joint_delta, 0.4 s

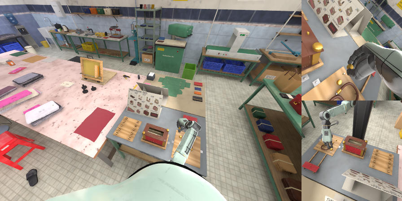R joints 13 17 77 25 -68 -47, 665 -39 126, 0 -1 -100, 87 49 -1, 16, tips 20 40 148, 31 75 150, 7 75 149, -13 52 67. Torso joints 837. Base. Head 23 46. Camera 105 31 1011, 64 27 -72, 39 -92 0

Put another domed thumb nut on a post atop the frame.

R449550468582365295485t501512497i499493498m500494498r500500500 B500500500
